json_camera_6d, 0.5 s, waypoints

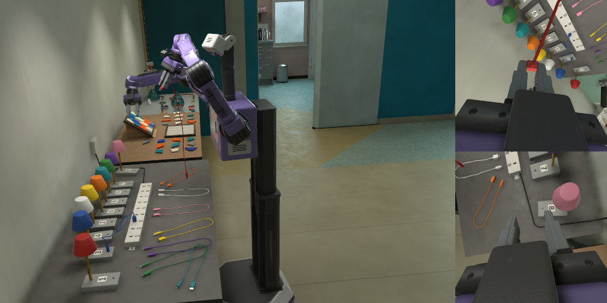R -544 -210 2300, 10 94 -32, -99 10 0, 40. L -296 -310 1853, -45 87 19, 67 47 -58, 16. Base. Camera 1757, -4 -93 -36
{"right": {"position": [-0.544, -0.210, 2.300], "rotation": [-0.033, -0.318, -0.947, -0.995, 0.101, 0.001], "gripper": 0.040}, "left": {"position": [-0.296, -0.310, 1.853], "rotation": [0.596, 0.134, 0.791, 0.667, 0.466, -0.582], "gripper": 0.016}, "base": [0.000, 0.000, 0.000]}

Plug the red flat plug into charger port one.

{"right": {"position": [-0.545, -0.210, 2.300], "rotation": [-0.039, -0.318, -0.947, -0.995, 0.097, 0.008], "gripper": 0.040}, "left": {"position": [-0.275, -0.336, 1.858], "rotation": [0.552, 0.025, 0.834, 0.723, 0.483, -0.493], "gripper": 0.000}, "base": [0.001, 0.000, -0.001]}
